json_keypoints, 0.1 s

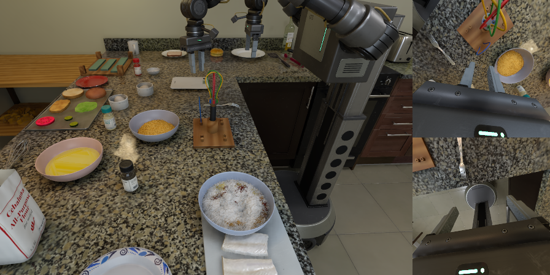R 375 -95 255, 0 0 -100, 0 -100 0, 110. L 634 115 249, -4 6 -100, 83 56 0, 30. Camera 681 1016 559, -8 -81 -58, -100 9 1
{"right": {"points": [375.0, -95.3, 374.8, 375.0, -30.3, 254.8, 374.9, -160.3, 254.8]}, "left": {"points": [639.0, 108.0, 368.2, 654.7, 129.1, 248.5, 613.3, 101.4, 248.5]}}

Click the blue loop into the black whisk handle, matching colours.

{"right": {"points": [375.2, -95.0, 374.5, 375.2, -30.1, 254.5, 375.1, -160.1, 254.5]}, "left": {"points": [628.5, 103.3, 354.0, 650.6, 117.4, 234.3, 602.1, 106.4, 234.4]}}
